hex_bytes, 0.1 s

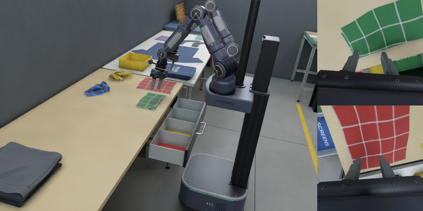R 123 685 2155, -18 98 7, -93 -19 31, 41. L 40 717 1820, -15 99 -7, 69 16 70, 50. Base. Camera 1633, 3 42 91, 100 -8 0

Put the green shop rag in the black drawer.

78C8327DE83D8027F09FD8228197E67EA7EB771850800800800
